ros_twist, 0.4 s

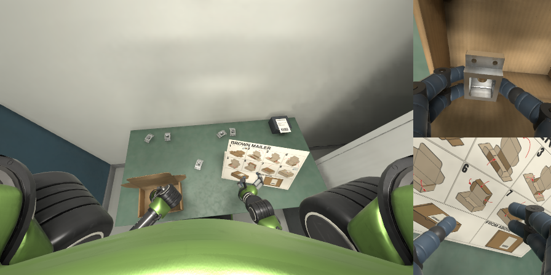R 282 -238 179, 76 -38 -53, 2 -80 60, 62, tips 0 -40 145, 12 39 146, -12 39 147. L 213 228 109, 24 4 -97, -16 99 0, 33, tips 0 25 144, 12 -25 147, -12 -25 146. Base. Head 0 62. Camera 94 0 986, 47 0 -88, 0 -100 0

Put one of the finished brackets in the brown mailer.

right_twist: {linear: {x: 0.000, y: 0.000, z: 0.000}, angular: {x: 0.00, y: 0.00, z: 0.00}}
right_gripper: {position: 0.062}
right_thumb: {thumb_x: 0.000, thumb_y: 0.000, thumb_z: 0.000}
right_index: {index_x: 0.000, index_y: 0.000, index_z: 0.000}
right_middle: {middle_x: 0.000, middle_y: 0.000, middle_z: 0.000}
left_twist: {linear: {x: 0.028, y: 0.003, z: -0.128}, angular: {x: 0.00, y: 0.00, z: 0.00}}
left_gripper: {position: 0.019}
left_thumb: {thumb_x: 0.000, thumb_y: 0.000, thumb_z: 0.000}
left_index: {index_x: 0.000, index_y: 0.000, index_z: 0.000}
left_middle: {middle_x: 0.000, middle_y: 0.000, middle_z: 0.000}
cmd_vel: {linear: {x: 0.000, y: 0.000}, angular: {z: 0.000}}
head: {pan: 0.00, tilt: 0.00}
